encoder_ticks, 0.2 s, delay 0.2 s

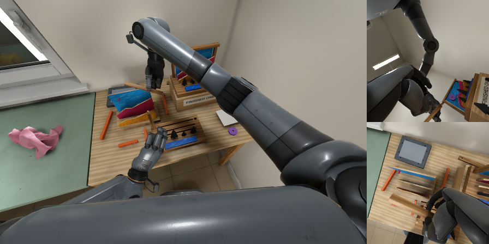R joints 71 7 -41 59 75 -107 69, 541 108 229, -80 24 -54, 56 -1 -83, 2, tips 17 32 107, 25 57 109, 6 45 64, -14 43 56. L joints -13 59 -53 123 -126 -55 113, 355 69 194, 98 -16 -13, -2 54 -84, 29, tips 16 -24 124, 26 -70 125, 6 -69 124, -13 -40 66. Torso joints 637. Base. Head -4 57. Camera 120 -5 638, 54 -4 -84, -8 -100 0
2856,2126,1586,2724,2899,827,2837,2,17,32,107,25,57,109,6,45,64,-14,43,56,1905,2717,1450,3442,613,1427,3336,29,16,-24,124,26,-70,125,6,-69,124,-13,-40,66,637,0,0,2048,1999,2702

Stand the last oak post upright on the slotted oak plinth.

2868,2151,1571,2710,3097,803,2957,0,19,40,103,24,48,103,6,45,64,-13,43,56,1971,2627,1411,3354,546,1306,3486,29,17,-25,124,25,-69,125,6,-69,125,-13,-40,66,637,0,0,2048,1999,2702
